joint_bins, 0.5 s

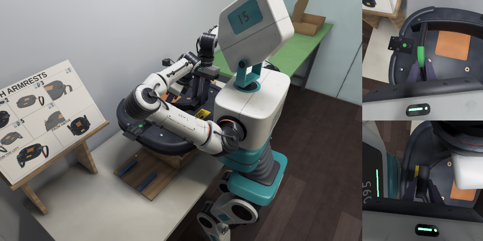R joints 114 20 -71 116 119 -90 18, 270 16 384, 2 22 -97, 100 -8 0, 36. L joints 135 32 -96 125 105 -91 106, 379 118 375, 44 11 -89, 26 -97 1, 16. Torso joints 329. Base. Camera -170 805 1057, 42 -62 -66, -84 -54 -3

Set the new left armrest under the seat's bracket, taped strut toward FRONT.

128 126 128 128 127 129 128 0 128 128 128 128 128 128 128 0 128 128 128 128
